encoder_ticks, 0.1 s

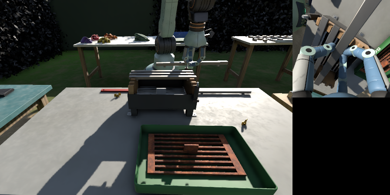R joints -5 -3 110 2 70 13, 337 44 235, -15 4 -99, 98 -14 -16, 12, tips 0 -21 145, 6 9 141, -6 9 141. Torso joints 163. Base. Camera 996 -228 451, -86 8 -50, 10 99 -2
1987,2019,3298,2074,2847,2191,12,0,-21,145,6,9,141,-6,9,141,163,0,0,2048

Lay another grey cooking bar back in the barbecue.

2089,2038,3279,2072,2855,2092,0,0,4,132,-10,-6,127,10,-6,127,163,0,0,2048
